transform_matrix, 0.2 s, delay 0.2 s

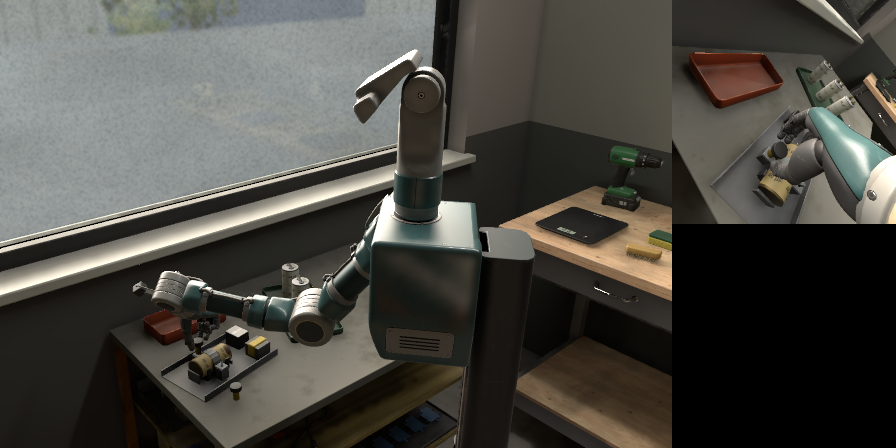R 574 -328 898, 0 -1 -100, -21 -98 1, 35, tips 15 22 124, 24 71 126, 7 72 126, -10 40 66, -21 39 59. Base. Camera 31 973 1800, 14 -91 -39, -99 -16 1
matrix: 0.978 -0.210 0.005 0.574 -0.210 -0.978 -0.013 -0.328 0.008 0.012 -1.000 0.898; gripper: 0.035; thumb: 0.015 0.022 0.124; index: 0.024 0.071 0.126; middle: 0.007 0.072 0.126; ring: -0.010 0.040 0.066; little: -0.021 0.039 0.059
base: 0.000 0.000 0.000

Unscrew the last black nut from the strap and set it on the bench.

matrix: 1.000 0.018 -0.001 0.575 0.018 -1.000 -0.011 -0.327 -0.001 0.011 -1.000 0.896; gripper: 0.006; thumb: 0.015 0.035 0.124; index: 0.024 0.061 0.126; middle: 0.007 0.061 0.126; ring: -0.010 0.041 0.066
